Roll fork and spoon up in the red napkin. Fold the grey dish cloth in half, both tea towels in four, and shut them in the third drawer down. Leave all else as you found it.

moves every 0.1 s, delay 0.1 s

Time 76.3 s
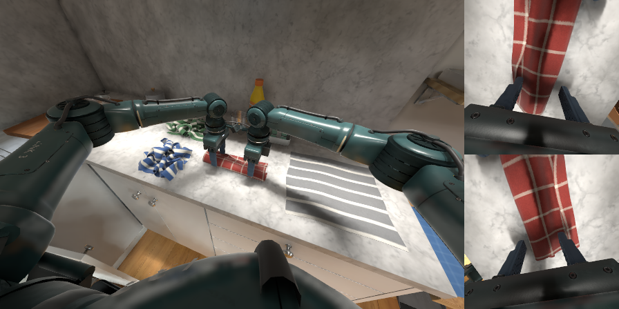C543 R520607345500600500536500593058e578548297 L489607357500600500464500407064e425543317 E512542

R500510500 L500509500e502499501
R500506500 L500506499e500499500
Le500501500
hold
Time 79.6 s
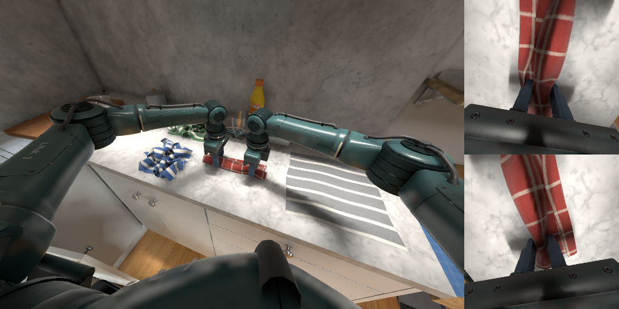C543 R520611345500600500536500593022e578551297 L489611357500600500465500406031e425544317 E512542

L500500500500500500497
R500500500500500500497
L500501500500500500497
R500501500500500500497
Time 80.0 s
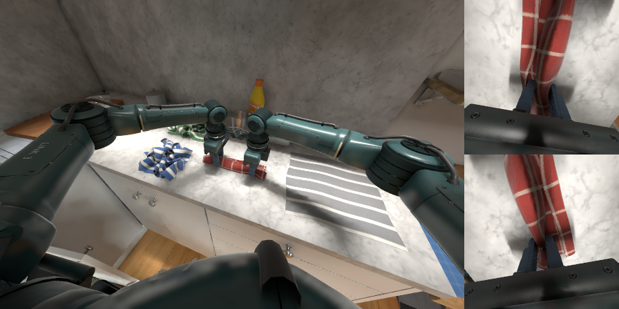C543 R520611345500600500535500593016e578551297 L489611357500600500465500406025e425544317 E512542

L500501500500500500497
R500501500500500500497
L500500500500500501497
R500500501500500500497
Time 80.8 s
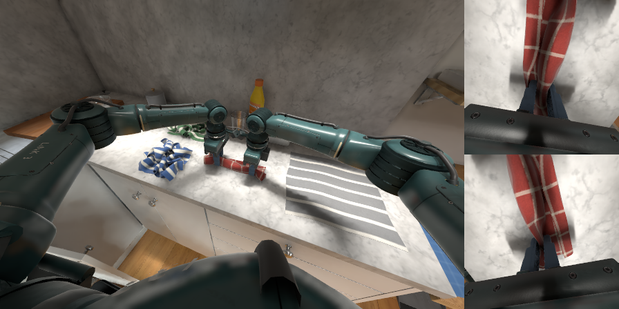C543 R519611345499600500535500594010e578551297 L489611357500600500465500406019e425544317 E512542

hold
R501498501 L499499500
R501495502 L499496500
R502492502 L500492500
R502489502 L500488500
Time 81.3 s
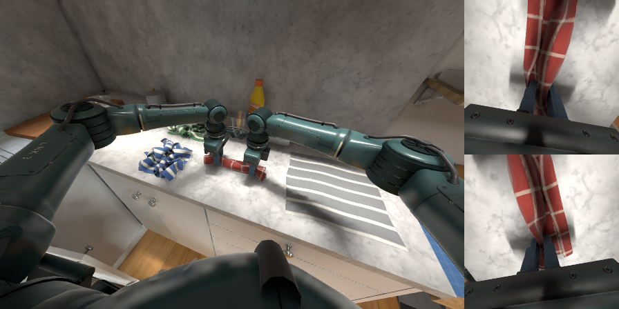C543 R519611345499600500535500594009e578550297 L489610357500600500466500406019e425544317 E512542

R502486502 L500486500
R502484502500501499500 L500484501499502501500
R502483502 L500484501
R501483503 L499483501
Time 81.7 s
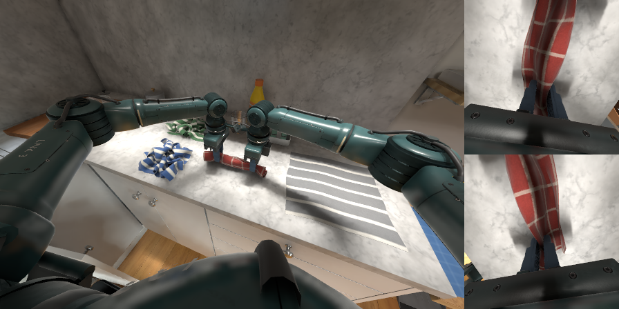C543 R520605345500600500535500594009e578548297 L489605358500600500465500406019e426542317 E512542

R501485502 L499485501
R501487502 L499487500
R502490502 L500490500
R502492502 L500492500
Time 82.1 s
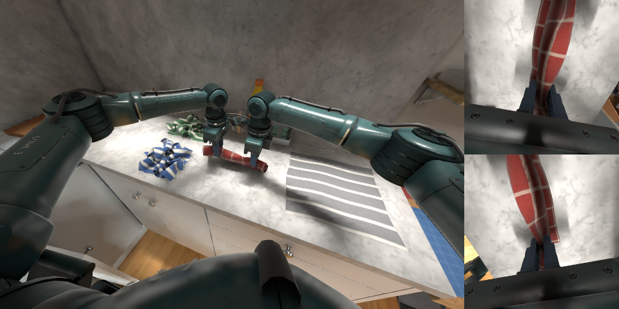C543 R520599346500600499535501594009e578545298 L489599358500600499465499406019e426539317 E512542

hold
hold
hold
hold
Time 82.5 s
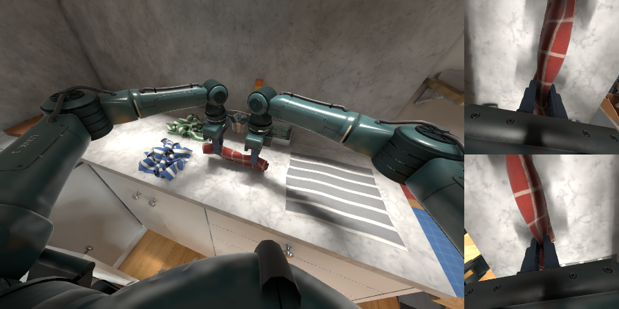C543 R520598346500600499535501594009e578544298 L489597358500600499465500406019e426539317 E512542

hold
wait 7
R501499502 L499499500
R502495504502501499500 L501495503501501500500
R504491507 L502491506
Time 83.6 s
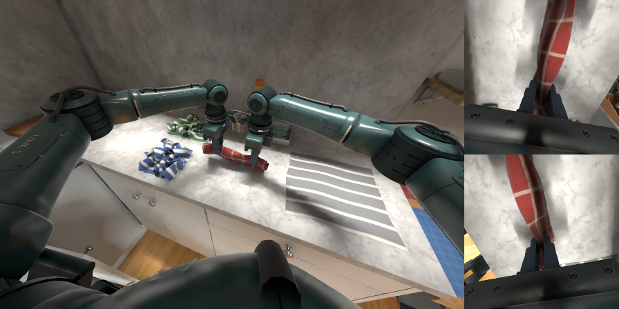C543 R520598346500600499535501594009e578544298 L489597358500600499465499406019e426539318 E512542

R505490510503501499500 L503491508502501500500
R505492511503500499500 L503493508502501500500
R505495511503500499500 L503496509503501499500
R505498512503501499500 L504498511503501499500
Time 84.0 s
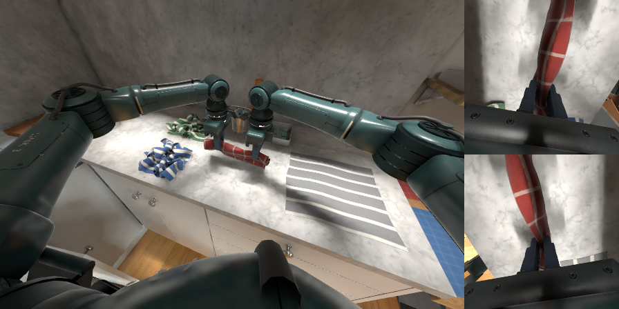C543 R521594349501600502535497594009e577542298 L490594362501600502465502406019e428537318 E512542

R506502513504501498500 L504502512503501499500
R507505514505501498500 L505505512503501499500
R507508515505501498500 L505508513504501499500
R507509515504501498500 L505509514504501499500e506502501
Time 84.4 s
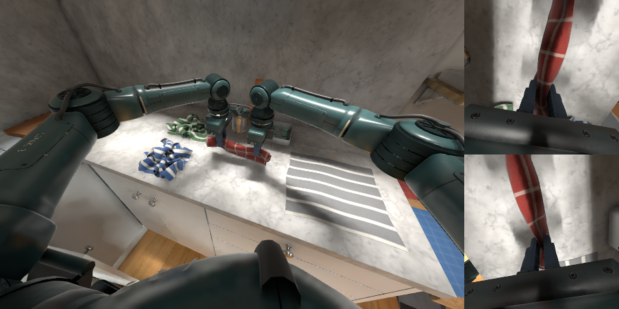C543 R523595354503600507535492593009e576542298 L492595367503600507465507407019e430538318 E512542

R507510516504500498500e496500501 L505511515504501499500e507503502
R508510517505500498500 L505511515504501499500e507503501
R508510517505501498500 L506511515504501499500e507505501
R508510516505501498500 L506509516505501498500
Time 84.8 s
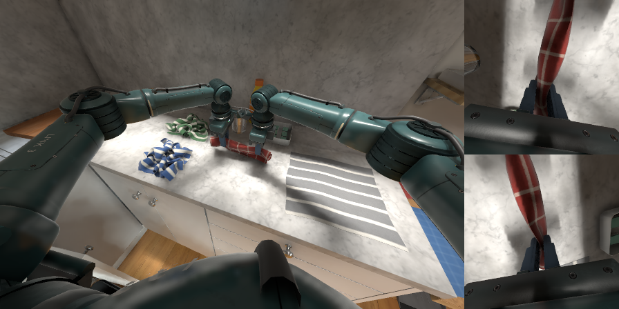C543 R525599361505599513534486593009e575543298 L495599373505599513465514407019e433539319 E512542

R508509517505501498500 L505509515505501499500
R508509516505501498500 L505510515504501499500
R507508516505501498500 L505509515504501499500
R507508515505500498500 L505508514504501499500
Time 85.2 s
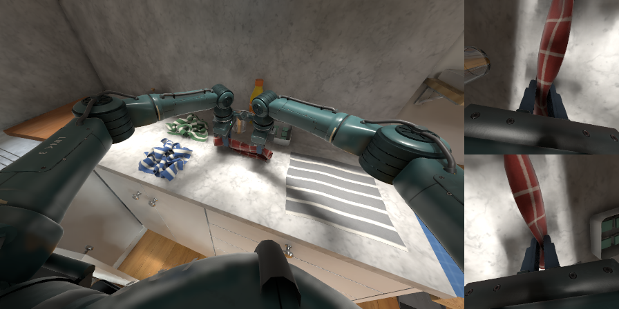C543 R528603367507598519535479592009e572545299 L497603379507598519465520408019e436542320 E512542

R507507515504500498500 L504507514504501499500
R507507514504501498500 L504507513504501499500
R507506514504501498497 L504506513504501499500
R507505513504501498507 L504506512503501499500
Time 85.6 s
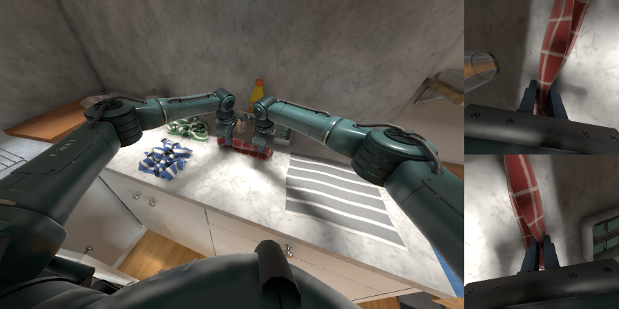C543 R530607374510596525534473590009e569547299 L500607386510596525466527410019e440545320 E512542

R507504512504501498507 L504505511503501499500
R507504513504501499500 L504505511503501499500
R505504512504500499500 L503504511503501500500
R505502510 L503504510503500500500
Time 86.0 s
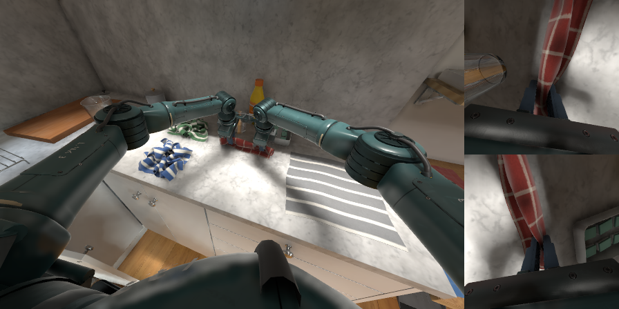C543 R532609378512595530533468589008e567548299 L501609390512595529466531411019e443547320 E512542

R504501507502501499500 L502502506502500500500
hold
hold
hold
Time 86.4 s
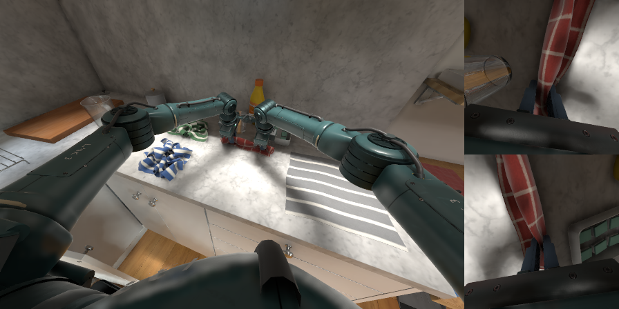C543 R533610381512594532533466588008e565549299 L503610393512594532467534412019e445548320 E512542

hold
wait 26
R501499500500501500536 L498501500500501501531
L499500500
hold
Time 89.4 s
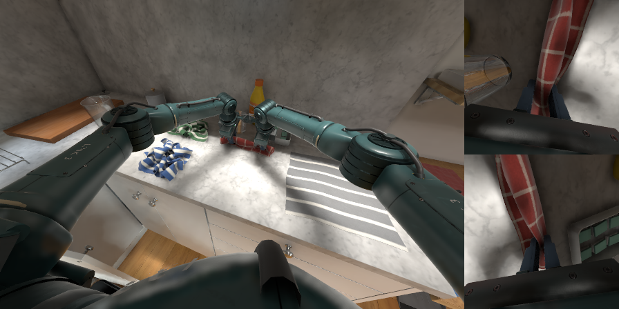C543 R534610381513594532533465588015e565549299 L502610393512594532466534412029e445548320 E512542

hold
hold
L500500500
R499500500
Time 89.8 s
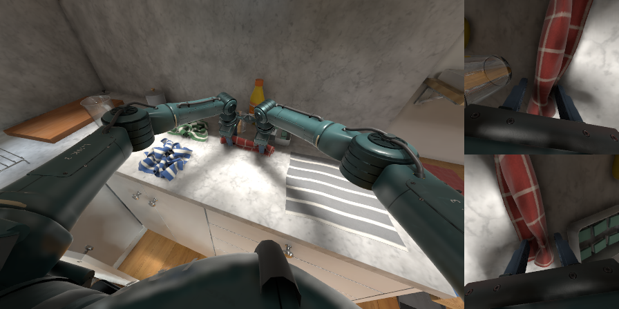C543 R534610381513594532534465588044e565549299 L502610393512594532466534412050e445548321 E512542

R499499500
L500499500
hold
R500499500 L500499500
L500499500501500500500
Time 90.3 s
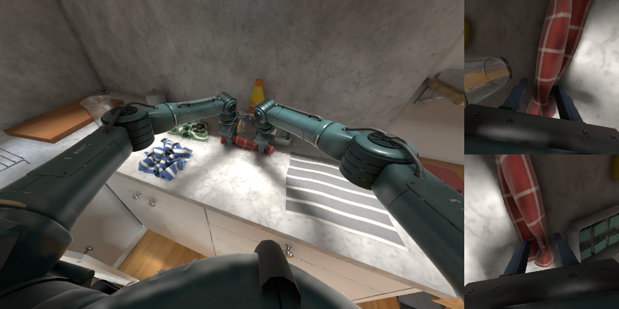C543 R534609381513594532534465588044e565549299 L502609393512594532466534412050e445548321 E512542

hold
hold
R500500500
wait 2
R499491498 L499491498
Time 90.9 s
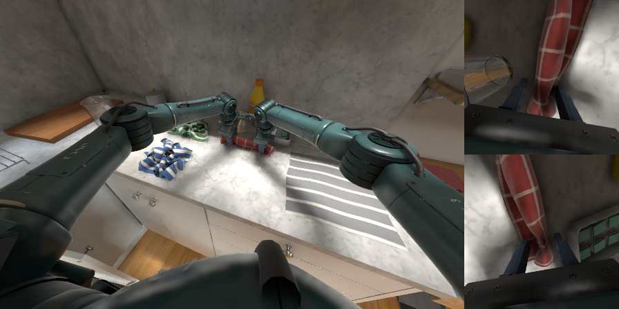C543 R533609381513594532534465588044e565549299 L502609393512594533466535413050e445547320 E512542

R498481495500499500500 L498481495499499500500
R497475493 L497474493
R497476492 L498474491500499499500
R496477490499499500500e511484499 L496477489499497498500e485483500
